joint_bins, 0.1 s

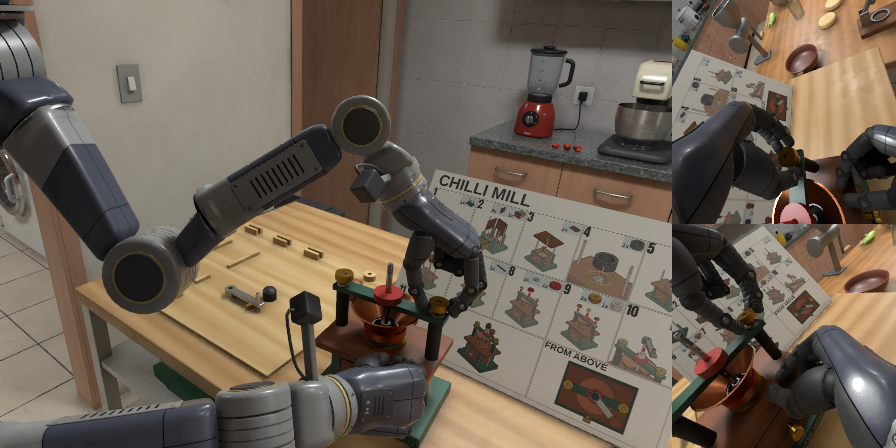R joints 66 -19 -62 99 37 -32 16, 512 -36 988, 44 80 -41, 88 -48 1, 0, tips 19 34 124, 17 55 124, 6 44 73, -10 40 64, -21 40 58. L joints -35 46 20 79 -4 -87 -16, 570 -31 1066, 0 -1 -100, -85 53 0, 24, tips 16 -27 124, 24 -66 125, 6 -66 125, -10 -40 60, -22 -40 53. Torso joints 701. Base. Camera 270 -473 1392, 31 86 -40, 94 -33 3

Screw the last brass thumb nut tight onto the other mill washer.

128 128 128 128 128 128 128 9 128 128 128 128 128 128 128 128 128 128 128 128 128 128 128 117 130 129 124 96 127 172 64 127 129 128 128 128 128 128 128 128 128 128 129 129 128 130 128 128 128 128
